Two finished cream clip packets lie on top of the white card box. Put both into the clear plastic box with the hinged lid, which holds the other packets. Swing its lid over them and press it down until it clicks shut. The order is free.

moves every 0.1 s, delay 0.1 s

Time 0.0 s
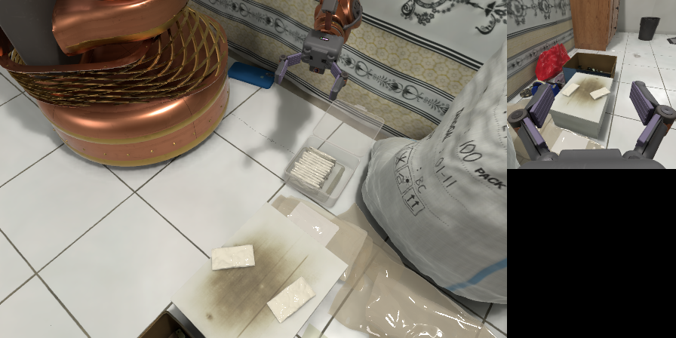C557 R523616371461507408408498539096e527562453

hold
R496507493503498499500
R490518482507496497500
R484528472511494496500
R481535466514492495500
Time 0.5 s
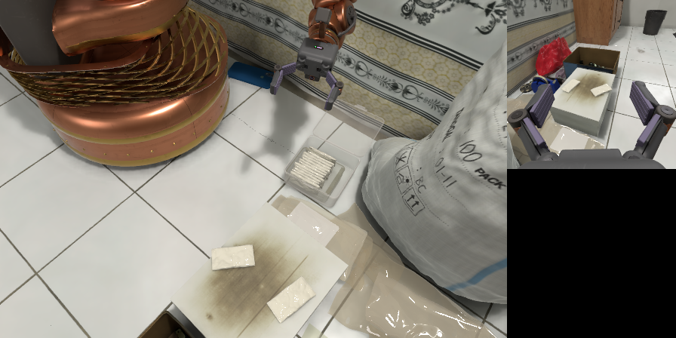C557 R519624362468518407406498533096e524562450

R478538462516491494500
R478537461517490494500e484498468
R476535460518490495500e483497460
R476534461518490496500e479497457
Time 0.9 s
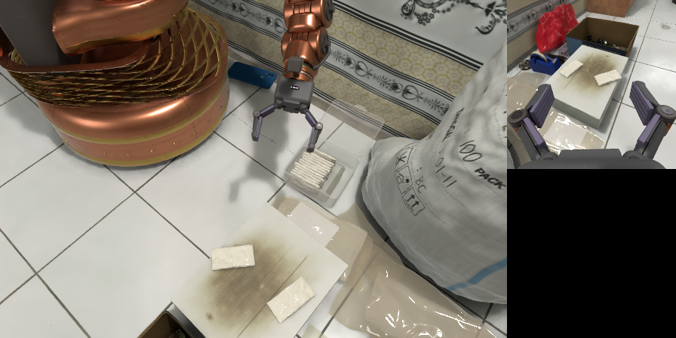C557 R511638347480538410402498521096e518563436

R477530462518490496500e475497454
R478527464518491497500e472496453
R479523466517491497500e470496452
R480520468515491498500e468497455
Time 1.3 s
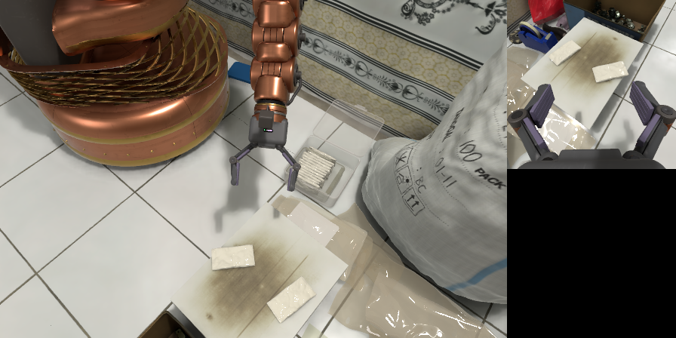C557 R502650331493559419400499508096e507563415

R481517470514492498500e466497457
R483515470514492499500e463496457
R483513470515492499500e459494453
R482510469514492499500e457493451
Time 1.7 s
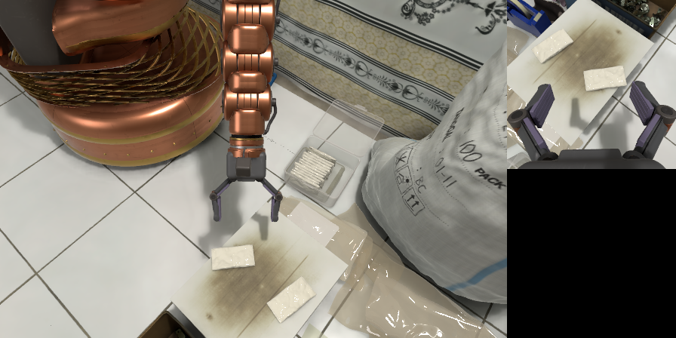C557 R494656319500573432400498498096e494560396

R484506470513492499500
R486504473511493500500
R494501481507495499500
R499501492503498499500
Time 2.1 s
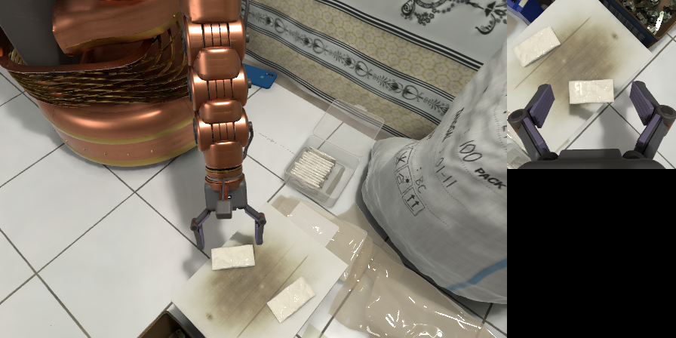C557 R488658309506583444401499489096e481557379

hold
R501501498
hold
hold
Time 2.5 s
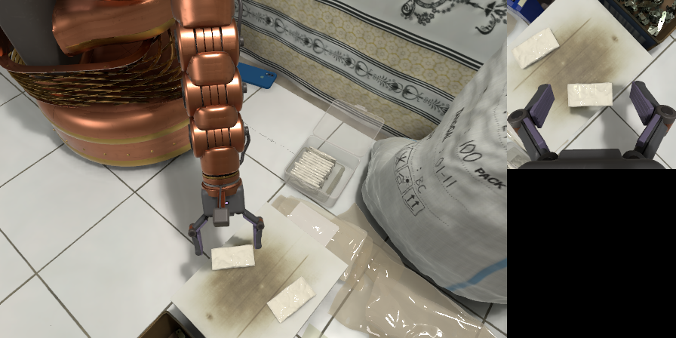C557 R488659309506583444401500488096e480557378

hold
hold
hold
R501499500
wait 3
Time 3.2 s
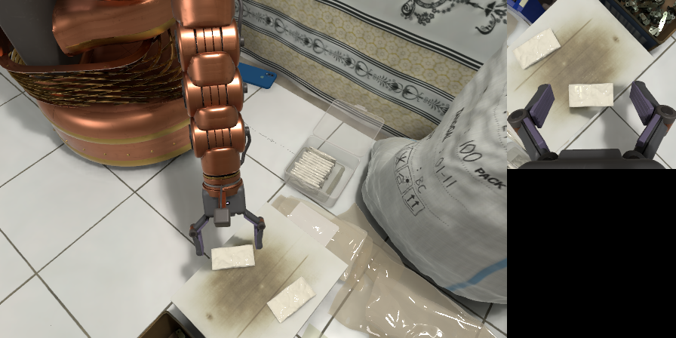C557 R488658308506583444401500488096e480556378

R501512502
R502525503
R501535505
R501534503
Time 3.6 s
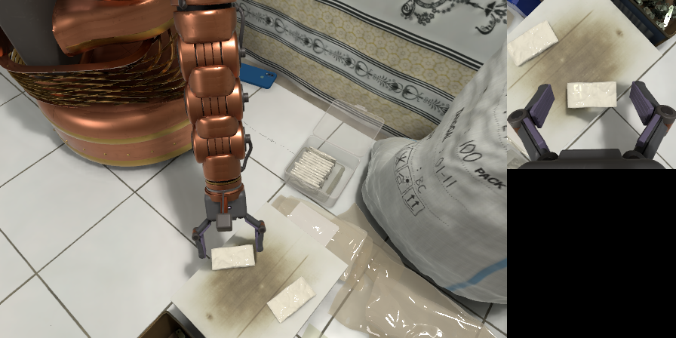C557 R488667309506583444401500488096e481561372

R502529503
R502519500
R501510500
R500503500
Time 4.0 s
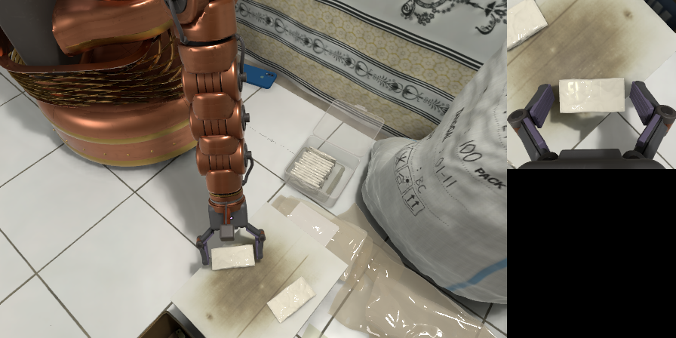C557 R489676310506583444401500488096e480569368

hold
hold
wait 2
R499500500
hold
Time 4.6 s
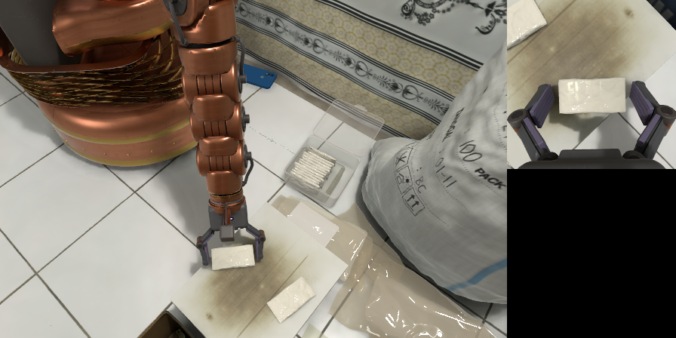C557 R489676310506583444401500488096e480569369

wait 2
R500500500500500500460
R500500500500500500460
R500500500500500500460
R500499500500500500460
